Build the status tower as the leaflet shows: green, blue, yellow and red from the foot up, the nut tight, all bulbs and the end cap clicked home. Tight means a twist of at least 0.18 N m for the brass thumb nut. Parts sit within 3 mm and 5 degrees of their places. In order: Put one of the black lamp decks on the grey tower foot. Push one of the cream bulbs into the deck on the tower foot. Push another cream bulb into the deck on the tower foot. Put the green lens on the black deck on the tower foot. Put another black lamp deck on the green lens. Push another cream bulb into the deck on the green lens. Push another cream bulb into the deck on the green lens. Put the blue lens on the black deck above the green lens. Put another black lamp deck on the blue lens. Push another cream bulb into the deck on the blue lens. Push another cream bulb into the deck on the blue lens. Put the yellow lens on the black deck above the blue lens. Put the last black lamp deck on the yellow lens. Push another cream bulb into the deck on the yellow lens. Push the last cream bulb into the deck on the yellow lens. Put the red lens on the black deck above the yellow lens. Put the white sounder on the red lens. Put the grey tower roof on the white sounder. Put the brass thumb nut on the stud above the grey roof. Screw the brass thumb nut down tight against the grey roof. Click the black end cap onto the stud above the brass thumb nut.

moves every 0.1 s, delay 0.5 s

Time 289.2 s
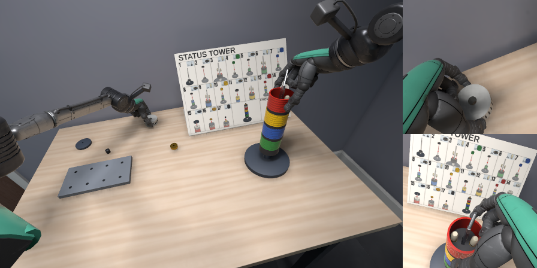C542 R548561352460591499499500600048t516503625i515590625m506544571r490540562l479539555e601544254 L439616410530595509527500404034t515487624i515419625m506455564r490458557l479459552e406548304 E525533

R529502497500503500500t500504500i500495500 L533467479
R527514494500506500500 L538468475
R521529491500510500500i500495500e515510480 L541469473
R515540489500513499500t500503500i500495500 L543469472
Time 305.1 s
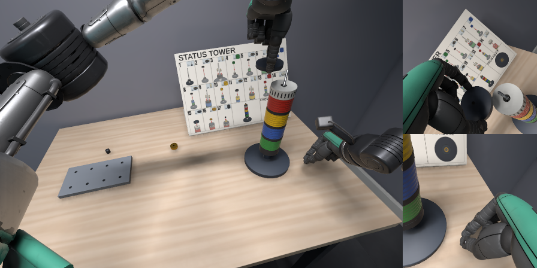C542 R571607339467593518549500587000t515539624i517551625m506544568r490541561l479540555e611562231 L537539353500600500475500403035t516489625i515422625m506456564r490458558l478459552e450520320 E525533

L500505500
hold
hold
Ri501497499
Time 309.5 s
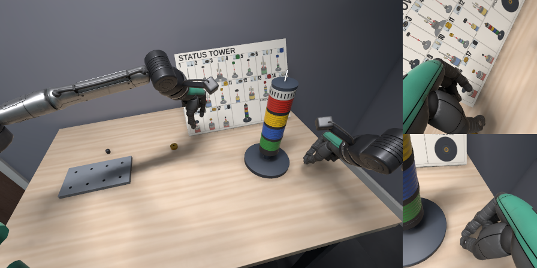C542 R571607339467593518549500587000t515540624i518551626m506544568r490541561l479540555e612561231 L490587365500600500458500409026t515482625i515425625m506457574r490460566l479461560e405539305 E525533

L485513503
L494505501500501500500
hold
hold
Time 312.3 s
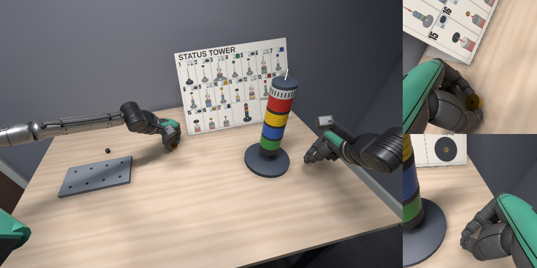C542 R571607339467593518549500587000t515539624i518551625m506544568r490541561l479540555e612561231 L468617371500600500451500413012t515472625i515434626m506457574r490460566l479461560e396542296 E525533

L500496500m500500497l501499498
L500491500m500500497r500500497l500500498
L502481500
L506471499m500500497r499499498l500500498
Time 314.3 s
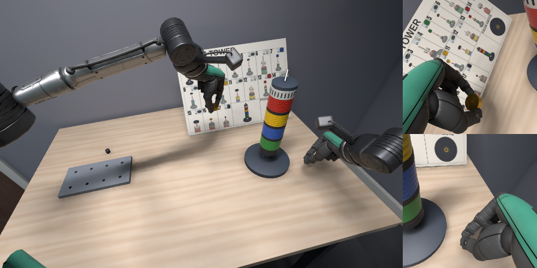C542 R571607339467593518549500587000t515539624i517550625m506544568r490541561l479540555e612561231 L507569361500600500451500413011t515471624i515434625m507455565r490458558l478459552e415535312 E525533

Ri500498499 L534466491
Ri500499499 L526475494501500500500
Rt501503499m500500501r500500501 L515486497
Rl500500501 L506494498
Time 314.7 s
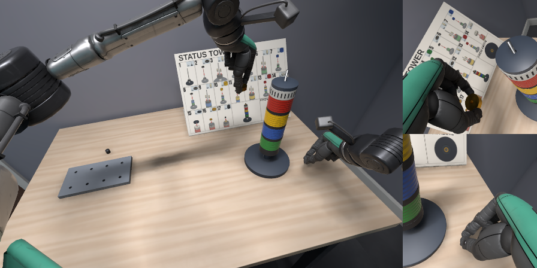C542 R571607339467593518549500587000t515539624i517550625m506544568r490541561l479540555e612561231 L525553357500600500451500413011t515471624i515434625m507455565r490458558l478459552e432528318 E525533

Ri500501500
Rm500500501 L499499500
Rt500504498 Lt501494498i501507498
hold
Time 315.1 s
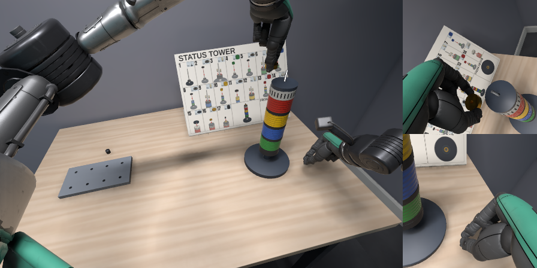C542 R571607339467593518549500587000t515538624i518549625m506544568r490541561l479540555e611561231 L539540354500600500451500413011t515471624i515434625m507455565r490458558l478459552e447521320 E525533

hold
Rm500500499r500500499l501500499
L499500500
hold
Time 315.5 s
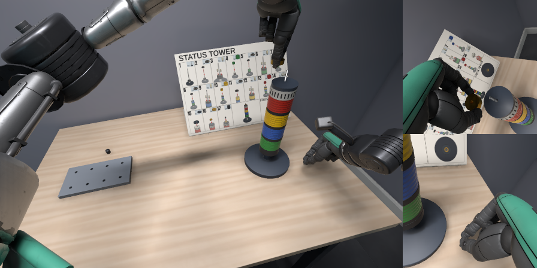C542 R571607339467593518549500587000t515537624i518548625m506544569r490541562l478540556e612561231 L540538353500600500451500413011t515471624i515434625m507455565r490458558l478459552e449521320 E525533

hold
Ri500501500
hold
hold
L503499498
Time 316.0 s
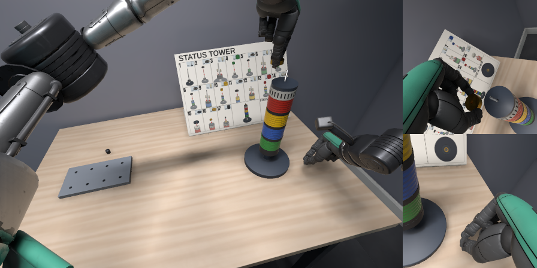C542 R571607339467593518549500587000t515537624i518548625m506544569r490541561l479540555e612561231 L540539354500600500451500413011t516471624i515435625m507455565r490458558l478459552e449521320 E525533

L506499495
L510499493
L512500491
Rt500503499 L512502492
L508504494e506498500
L504505497e503499500
L501506499e499500500
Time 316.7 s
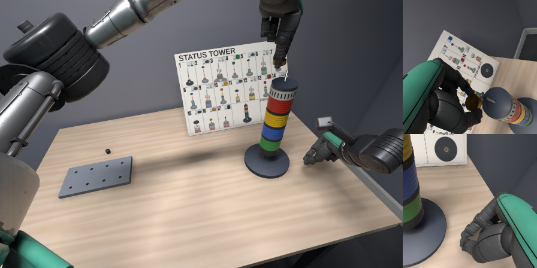C542 R571607339467593518549500587000t515537624i518548625m506544569r490541561l479540555e612561231 L542538352500600500451500413011t516471624i515435625m507455565r490458558l478459552e450521320 E525533

L500504500
hold
Ri500502500 L500502500
Ri500502500 L500502500
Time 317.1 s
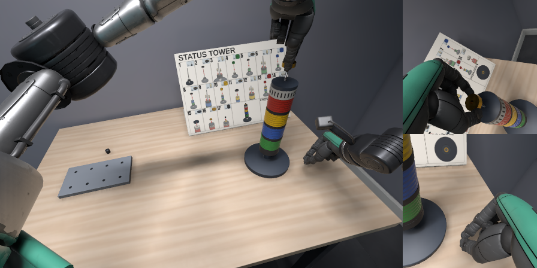C542 R571607339467593518549500587000t515537624i518548625m506544569r490541561l479540555e611561231 L545539350500600500451500413011t516471624i515435625m507455565r490458558l478459552e453519319 E525533

Ri500502500
Ri500502500
Ri500502500
Ri500502500 L499500500
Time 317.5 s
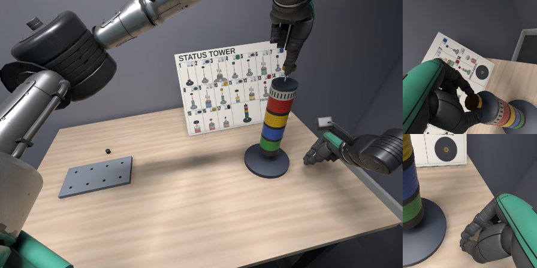C542 R571607339467593518549500587000t515537624i518548625m506544569r490541561l479540555e612561231 L546541350500600500451501413011t516471624i515434625m507455565r490458558l478459552e453520320 E525533

Ri500502500 L499498500
Ri500502500 L499497500
Ri500502500 L499496500
Ri500502500
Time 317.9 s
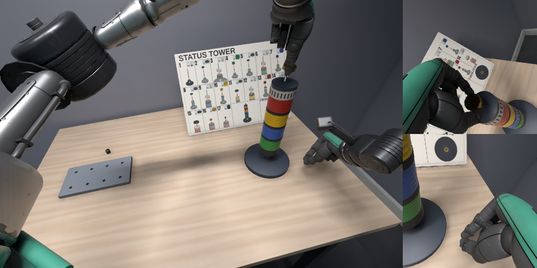C542 R571607339467593518549500587000t515537624i518548625m506544569r490541561l479540555e612561231 L546541350500600500451501413011t516471624i515434625m507455565r490458558l478459552e453520320 E525533

Ri500502500 L500500500
Ri500502500 L500503500
Ri500502500 L500504500
Ri500502500 L500503500
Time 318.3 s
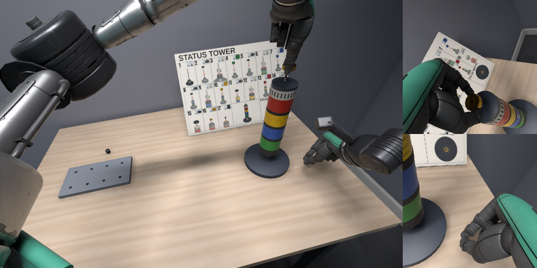C542 R571607339467593518549500587000t515537624i518548625m506544569r490541561l479540555e612561231 L546541350500600500451500413011t516471624i515434625m507455565r490458558l478459552e453520320 E525533

Ri500502500
Ri500502500
Ri500502500
Ri500502500
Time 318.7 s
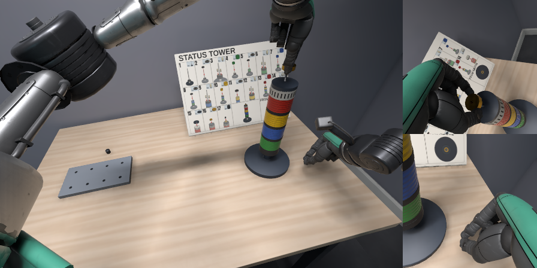C542 R571607339467593518549500587000t515537624i518548625m506544569r490541561l479540555e612561231 L546541350500600500451500413011t516471624i515435625m507455565r490458558l478459552e453520320 E525533

Ri500502500
Ri500502500
Ri500502500
Ri500502500 L500498498
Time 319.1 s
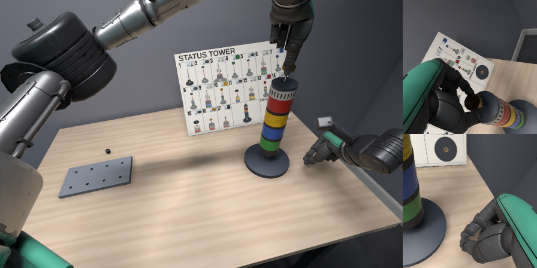C542 R571607339467593518549500587000t515537624i518548625m506544569r490541561l479540555e612561231 L546541350500600500451500413011t516471624i515434625m507455565r490458558l478459552e453520320 E525533

Ri500502500
Ri500502500
Ri500502500
Ri500502500
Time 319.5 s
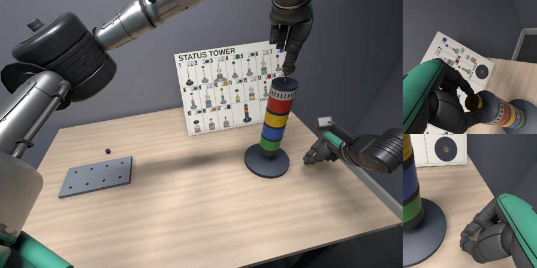C542 R571607339467593518549500587000t515537624i519548625m506544569r490541561l479540555e612561231 L546542350500600500451500413011t516471624i515434625m507455565r490458558l478459552e452521320 E525533

Ri500502500
L500501499
L500503499
L500506499
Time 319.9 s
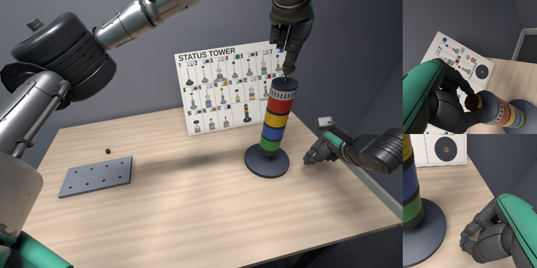C542 R571607339467593518549500587000t515537624i519548625m506544569r490541561l479540555e612561231 L546541350500600500451500413011t515471624i515434625m507455565r490458558l478459552e452520320 E525533

L499508499
L499508499t501495500
L500507499t501497500i501506499
L500504499t500499500i500502500
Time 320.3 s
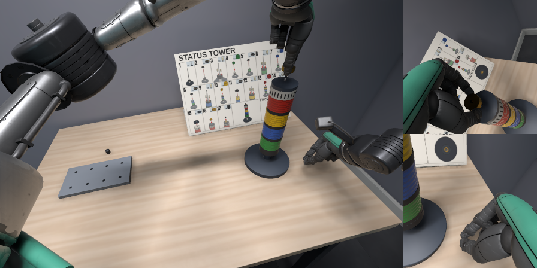C542 R571607339467593518549500587000t515537624i519548625m506544569r490541561l479540555e612561231 L546542350500600500451500413011t515471624i515434625m507455565r490458558l478459552e453520320 E525533

L500502499t500500499i500499500
Lt500501500i500499500
L500501500t500502500i500499500
L500501500t500503500i500498500
